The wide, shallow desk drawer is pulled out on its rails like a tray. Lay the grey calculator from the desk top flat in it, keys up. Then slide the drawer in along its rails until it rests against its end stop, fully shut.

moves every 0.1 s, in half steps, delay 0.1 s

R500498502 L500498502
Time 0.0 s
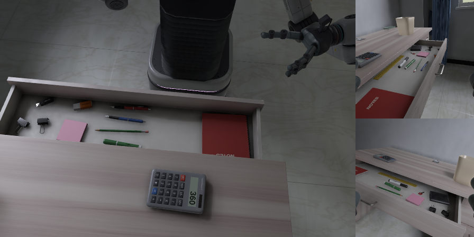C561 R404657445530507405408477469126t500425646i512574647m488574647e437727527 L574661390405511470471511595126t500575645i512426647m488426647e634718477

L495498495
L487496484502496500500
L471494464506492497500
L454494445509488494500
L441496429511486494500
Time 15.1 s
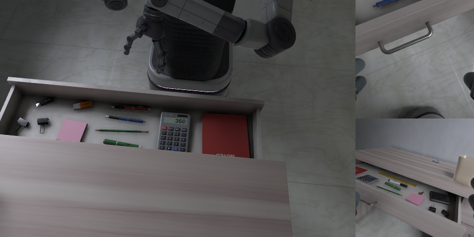C561 R403657445530507405408477469126t500425646i512574647m488574647e437727527 L475696411477591465415499553117t500568645i512434647m488433646e577671414

L459580532496524503500e489542516
L469592510496520503500
L475586498498516502500
L485564495498510502500
L491542497498506502500
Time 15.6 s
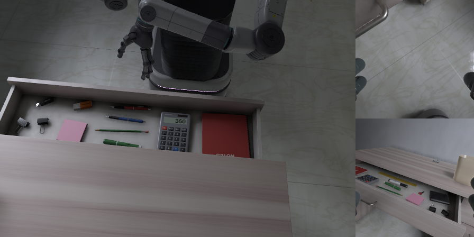C561 R403657445530507405408477469126t500425646i512574647m488574647e437727527 L465716418469589468427500569117t500568645i512434647m488433646e573680417

L498518500
hold
hold
hold
L501496492
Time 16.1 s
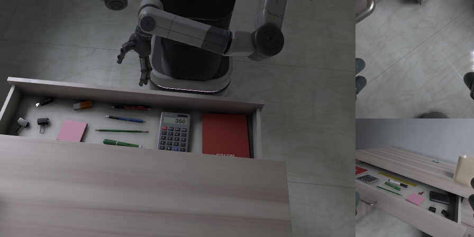C561 R403657445530507405408477469126t500425646i512574647m488574647e437727527 L463722417467589468429500571117t500568645i512434647m488433646e574682418

L499496482
L499496472
L498496466
L499496460
L498496452
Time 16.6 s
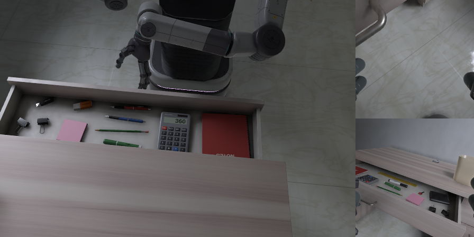C561 R403657445530507405408477469126t500425646i512574647m488574647e437727527 L463722411467589468429499571117t500568645i512434647m488433646e574681418

L495498438498500502500
L494496418494500503500i500496499
L491496406494502503500i500495499
L493496402495502505500e494496501
L492496400i500494498e490498502
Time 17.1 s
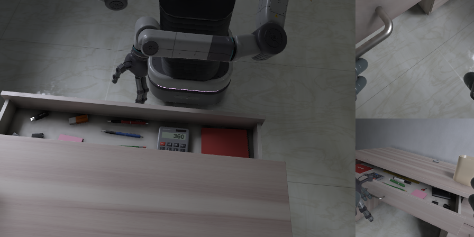C561 R403657445530507405408477469126t500425646i512574647m488574647e437727527 L461722393466588466429500570116t500568645i512437647m488433646e575679417

L493496402497500505500i500494498
L493496404494500503500
L495496403494500503500i500494498
L493494406495502505500i500493498
L494494410
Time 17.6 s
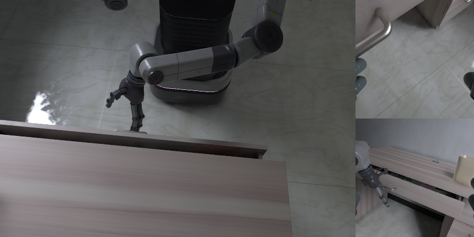C561 R403657445530507405408477469126t500425646i512574647m488574647e437727527 L459722367463586464429499570116t500568645i512435647m488433646e571677417

L496494419494500503500i500493498
L497496436
L499496458496500503500
L500494476
L502496489
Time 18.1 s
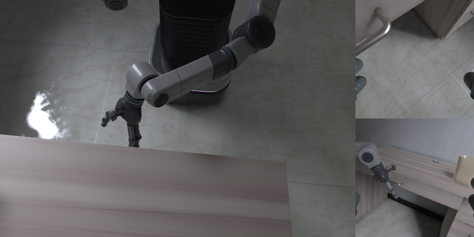C561 R403657445530507405408477469126t500425646i512574647m488574647e437727527 L457722350461584462429499571118t500568645i512431646m488433646e564673417

hold
Li500498499
hold
Li500498500
L502496500i500499500
hold
L502496498
L500496498i500499500
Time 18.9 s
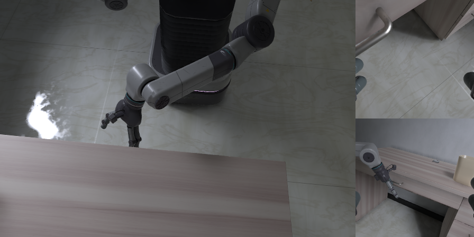C561 R403657445530507405408477469126t500425646i512574647m488574647e437727527 L457722349461584462429499570118t500568645i512432646m488433646e563672417

L501496496i500499500
hold
L502494498i500499500
L500496498
L499496496i500499499
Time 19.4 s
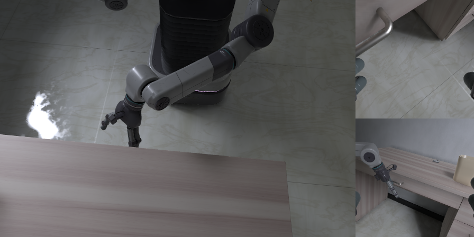C561 R403657445530507405408477469126t500425646i512574647m488574647e437727527 L457722348461584462429499570118t500568645i512433647m488433646e562672418

hold
L502494498
L502494498
L501494496
hold
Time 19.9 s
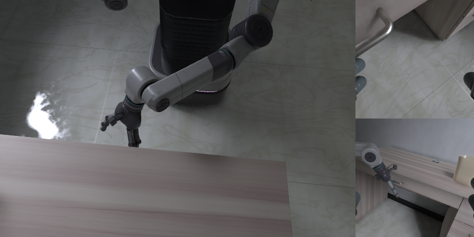C561 R403657445530507405408477469126t500425646i512574647m488574647e437727527 L457723347461584462429499570117t500568645i512434646m488433646e561672418

L501494496i500498500
hold
L502496502500500500500
L501496504i500496499
Li500496499
